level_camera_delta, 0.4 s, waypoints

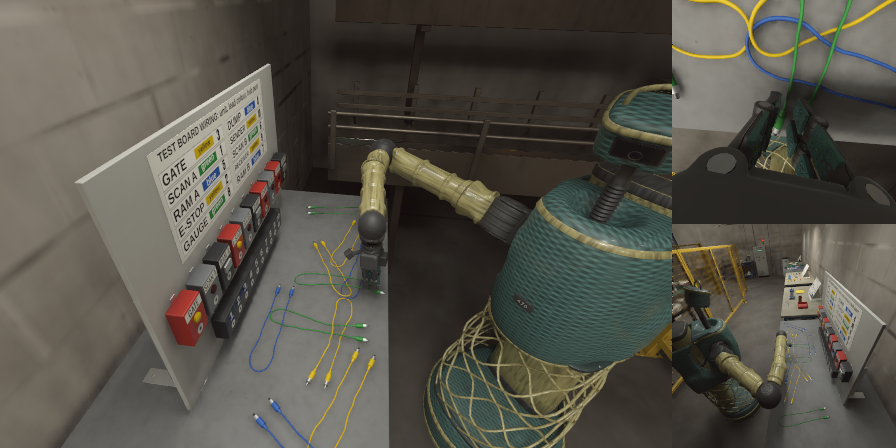R 136 789 771, 7 100 -2, 32 -1 95, 19. Base. Camera 831, 1 58 81, 100 -2 0

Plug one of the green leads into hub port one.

R500526500499500500481 B500500500
